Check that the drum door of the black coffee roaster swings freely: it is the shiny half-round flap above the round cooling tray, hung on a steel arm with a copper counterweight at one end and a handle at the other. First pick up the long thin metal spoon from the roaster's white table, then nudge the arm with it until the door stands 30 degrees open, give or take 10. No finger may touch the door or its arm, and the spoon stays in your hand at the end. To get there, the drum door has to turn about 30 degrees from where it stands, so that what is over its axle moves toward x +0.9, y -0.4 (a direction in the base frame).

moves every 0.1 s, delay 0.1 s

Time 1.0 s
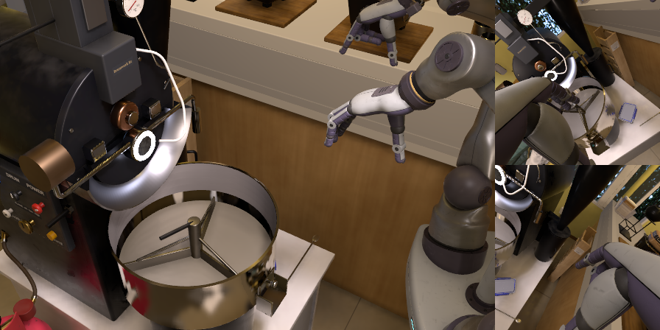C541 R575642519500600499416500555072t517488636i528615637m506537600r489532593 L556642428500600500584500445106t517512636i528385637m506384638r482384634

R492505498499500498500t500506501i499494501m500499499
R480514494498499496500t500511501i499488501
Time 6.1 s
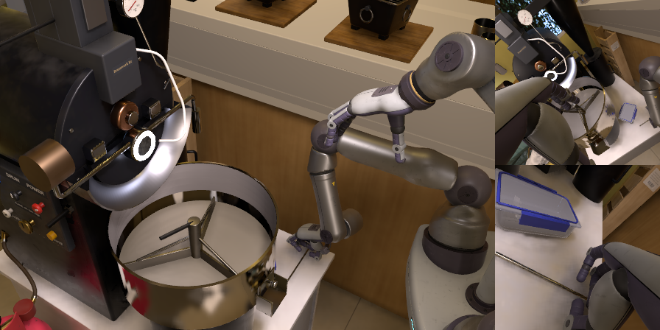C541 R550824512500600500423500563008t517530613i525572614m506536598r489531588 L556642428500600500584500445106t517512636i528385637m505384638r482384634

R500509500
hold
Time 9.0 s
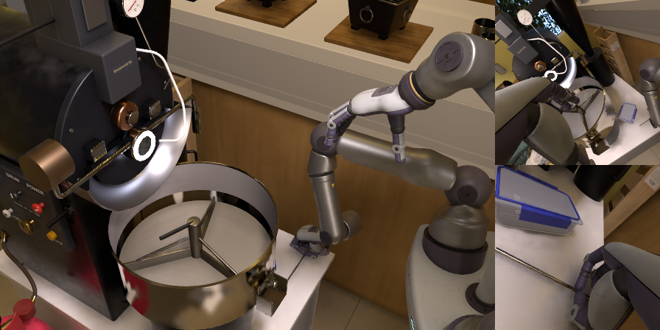C541 R550825512500600500423500563000t517542613i524557613m506532586r489528576 L556642428500600500584500445106t517512636i528385637m506384638r482384634

R499483500
R500479500m500500496r500501497
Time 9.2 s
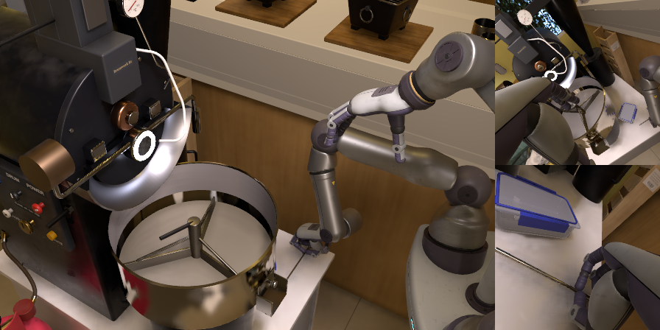C541 R550822512500600500423500563000t517542613i524557613m505531583r489527573 L556642428500600500584500445106t517512636i528385637m505384638r482384634

R500477500
R500479500
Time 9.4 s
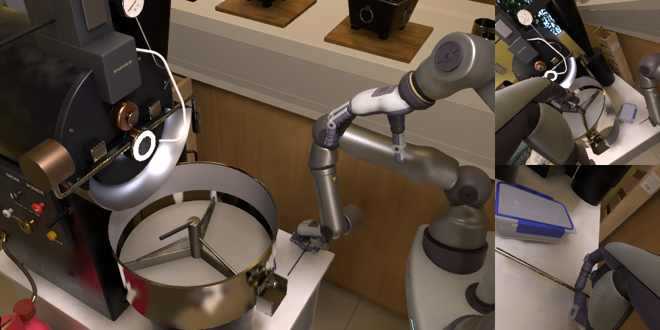C541 R550818512500600500423500563000t517542613i524557613m505531581r489528571 L556642428500600500584500445106t517512636i528385637m505384638r482384634

R500485500
hold
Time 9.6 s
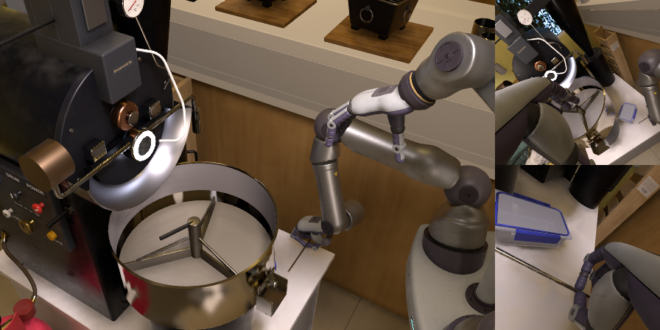C541 R550813512500600500423500563000t517542613i524557613m505531579r489528570 L556642428500600500584500445106t517512636i528385637m505384638r482384634

hold
hold
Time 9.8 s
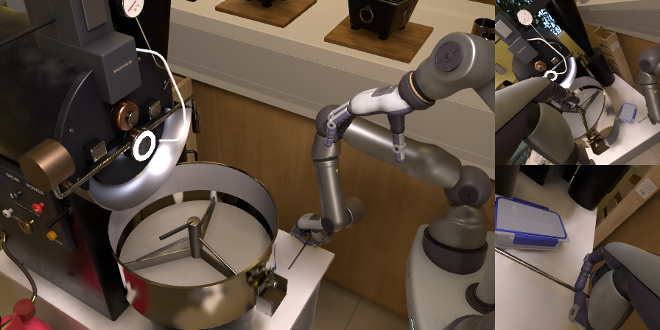C541 R550811512500600500423500563000t517542613i524557613m505531579r489528570 L556642428500600500584500445106t517512636i528385637m505384638r482384634

R500487500496502500500 Lt500495501i499505501m500506500r501506500
R500473500491504499500 Lt500489501i499511501m500511500r501511500
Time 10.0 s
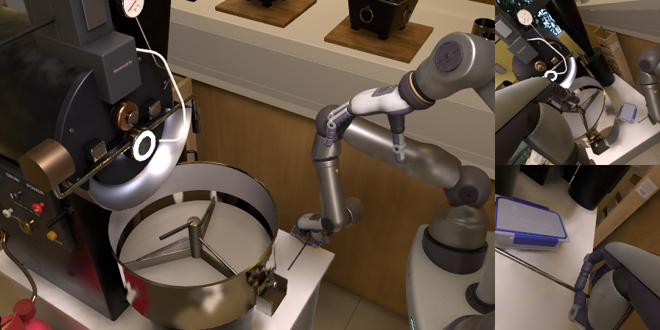C541 R550811512500600500423500563000t517542613i524557613m505531579r489528570 L556642428500600500584500445106t517512636i528385637m505384638r482384634

R501462496487505499500 Lt500489501i499513500m500512500r501512500
R502455492484506499500 Lt500488500i499511500m500512500r501512500
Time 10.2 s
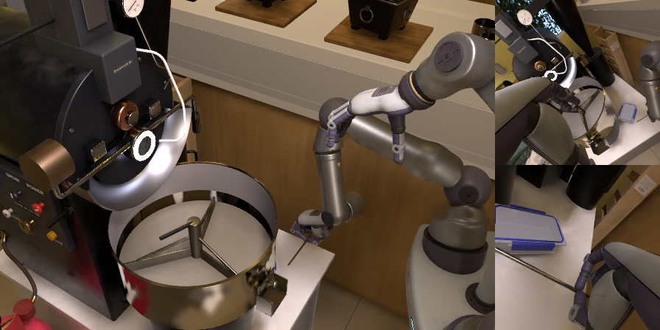C541 R550804511500600491425506566000t517542613i524557613m505531579r489528570 L556642428500600500584500445095t517504637i528393639m506392638r483392634

R504452487483505500500 Lt500489500i499510500m500512500r501512500
R504451483482505500500 Lt500489500i499512500m500512500r501512500
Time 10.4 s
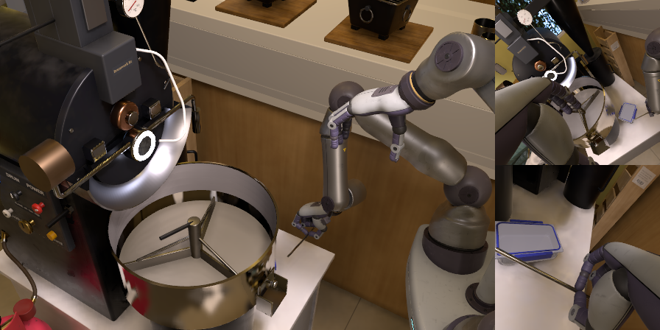C541 R550796509500598483427512568000t517542613i524557613m505531579r489528570 L556642428500600500584500445085t517499637i527399638m505397638r484397634

R505452479482505500500 Lt500489500i499511500m500512500r501512500
R505453477482505500500 L499500499501500500500t500490500i499510500m500512500r501512500
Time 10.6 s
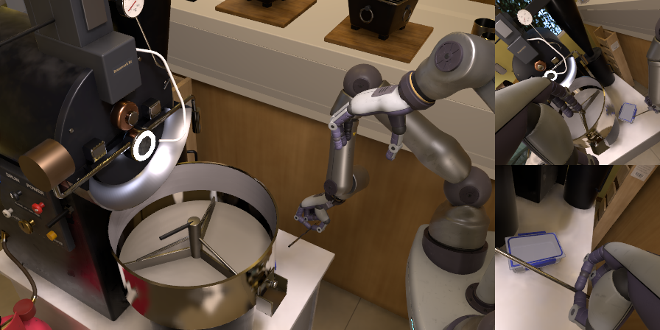C541 R551786505499595470430520568000t517542613i524557613m506531579r489528570 L556642428500600500584500445070t517492637i526405638m505405638r484405634

R506455475482504500500 L491502493505500499500t500491500i499511500m500511500r501511500
R506456473482504500500 L482505486510500498500t500491500i499505500m500505500r500505500
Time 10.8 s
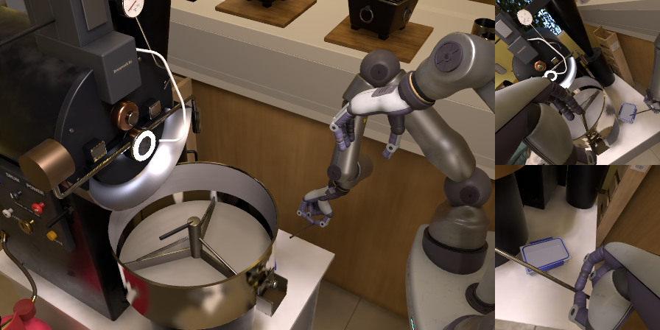C541 R552775500497591458432529568000t517542613i524557613m505531579r489528570 L556642428500600501584500445057t517486637i526412638m505413638r485413634

R506457471482504500500 L476507479515501498500t500498500i500505500m500504500r500503500
R505457471482504500500 L475508476518501498500t500497500
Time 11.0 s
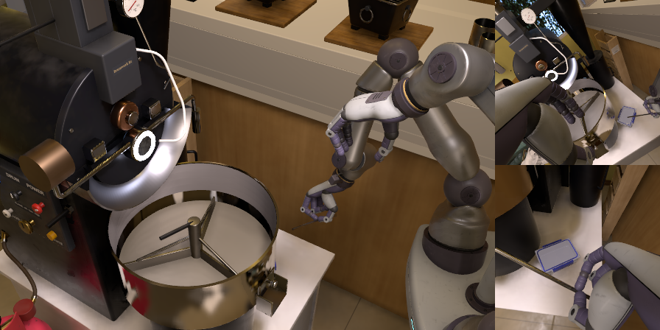C541 R553765493495585447434537565000t517542613i524557613m505531579r489528570 L553643426502600507584503446046t517481637i525418638m506419638r485418634

R504457471482504499500 L476509474519499499500t500498499i500504499
R503457470482504498500 L479509475519498500500t500489498i499507499m500504499r500501500
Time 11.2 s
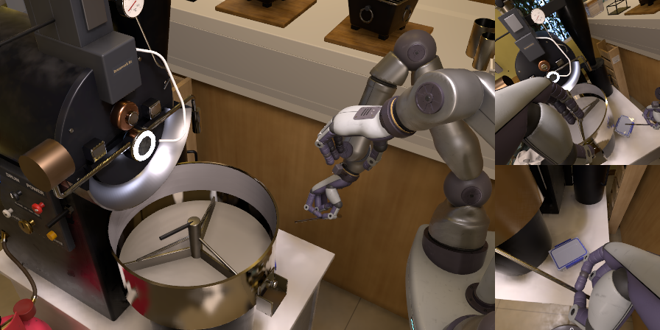C541 R555754485492575434437547561000t517542613i524557613m506531579r489528570 L546646420504597524583510446042t517479637i525420638m505420638r486419634

R501457470481504498500 L481507475518497501500t500498500i500501500m500501500
R499458470481505497500 L482507477518495503500i500498500m500499500
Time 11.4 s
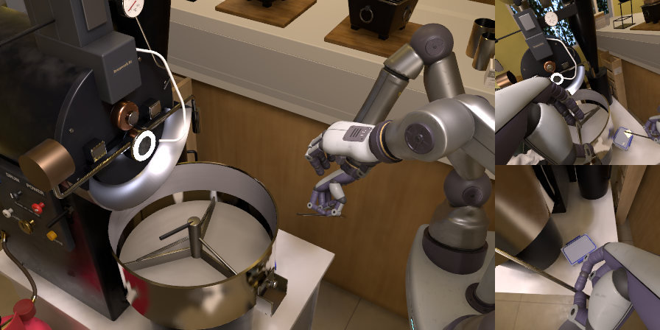C541 R556744478491565425439556556000t517542613i524557613m506531579r489528570 L542648415504593538584517449034t517473636i525424638m506422638r486419634

R495458470482506497500 L483508480517493504500
R492458470482505496500 L483508480516492505500t500502500
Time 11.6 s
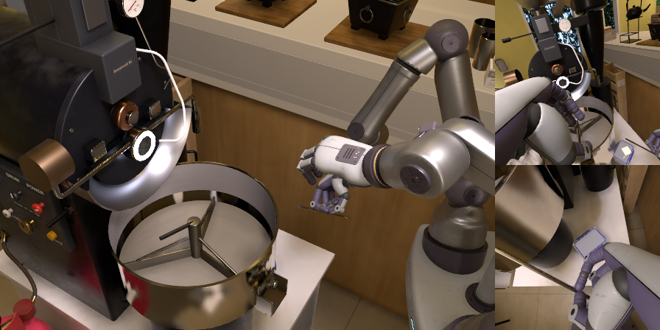C541 R555737473490557419441562552000t517542613i524557613m506531579r489528570 L539648412501588547585524453036t517475637i525422638m506422638r486420634

R489459471482505495500 L483509481515490505500
R484460472482506495500 L483510483514488505500
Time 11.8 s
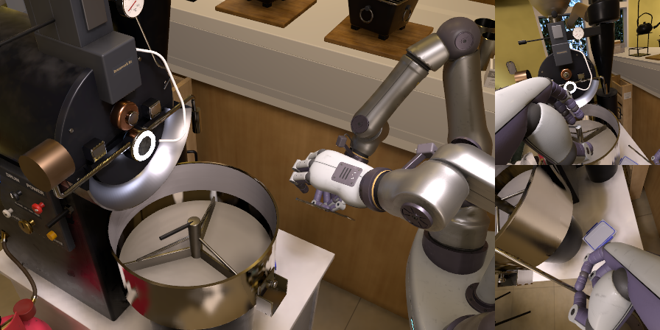C541 R554728466488547413445570545000t517542613i524557613m505531579r489528570 L535650409495582557587532462039t517476637i525421638m506420638r486420634

R480461472483507495500 L484512484512487505500
R477463472483507495500 L484513485511486505500
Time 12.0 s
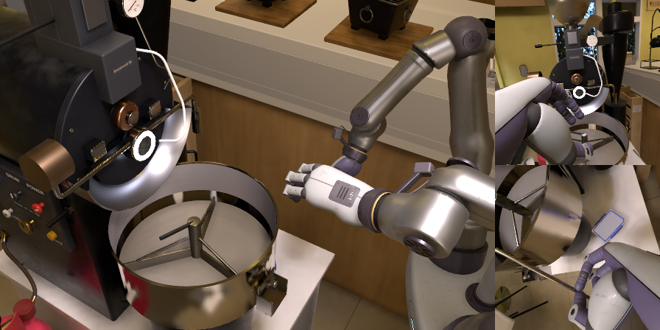C541 R551719459485536408450578538000t517542613i524557613m506531579r489528570 L531652405487575565588538473040t517477637i525421638m506420638r486420634

R474464473483507495500 L485514486510486505500
R470466473484507495500t501508494i500495497 L487514488509486505500
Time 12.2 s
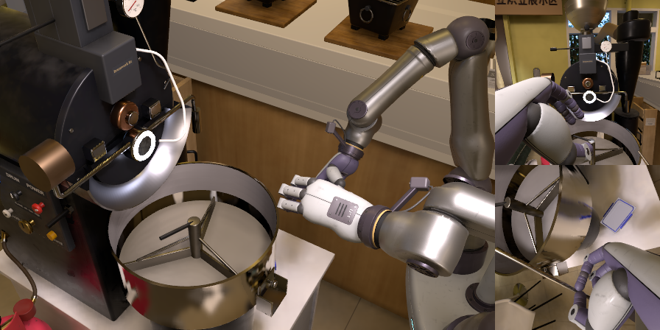C541 R546710453482525405455584531000t517542613i524557613m505531579r489528570 L527654402478568569589543486040t517477637i525421638m505420638r486420634

R468468473485507495500 L489513488508486505500
R467469473485507494500 L490513489508486505500
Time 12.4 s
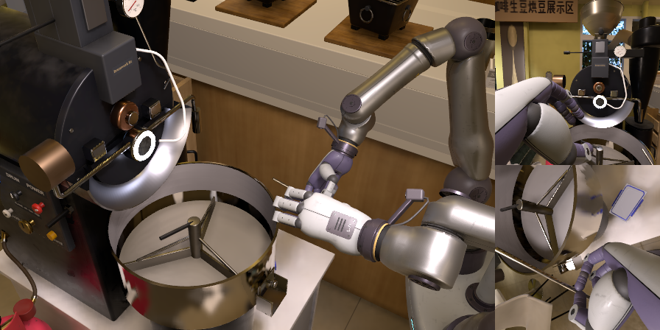C541 R539702447477514404460589523000t517542613i524557613m506531579r489528570 L524657400468562571588547498040t517477637i525421638m506420638r486420634

R465472474485507494500 L491512491507486504500
R464473472485506494500 L492510492507486504500
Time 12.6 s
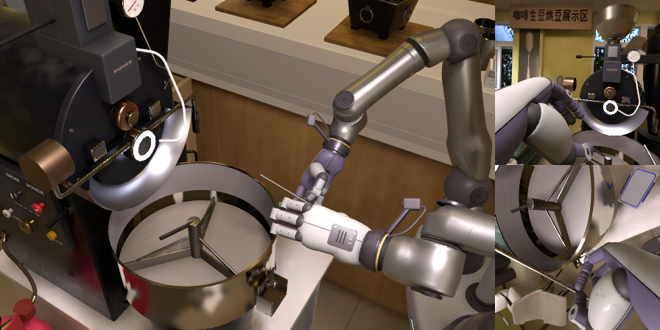C541 R532695441473505404465592515000t517542613i524557613m505531579r489528570 L522659397458556571586550510040t517477637i525421638m506420638r486420634

R462475472486507495500 L493507492508486504500
R462477473486507495500 L494505493508486505500
